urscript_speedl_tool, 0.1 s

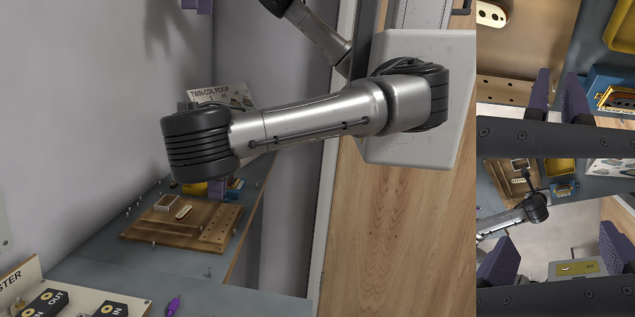R -101 -106 862, 0 100 0, 22 0 98, 94. L -45 341 765, 0 100 0, 23 0 97, 18. Base. Camera 381, 1 31 95, 100 -3 0

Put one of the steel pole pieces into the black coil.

speedl(in_tool([0.000, 0.000, 0.000, 0.00, 0.00, 0.00]), a=5) # right
rq_move(0) # right
speedl(in_tool([-0.001, -0.001, 0.005, 0.00, 0.00, 0.00]), a=5) # left
rq_move(207) # left
set_base([0.000, 0.000, 0.00])
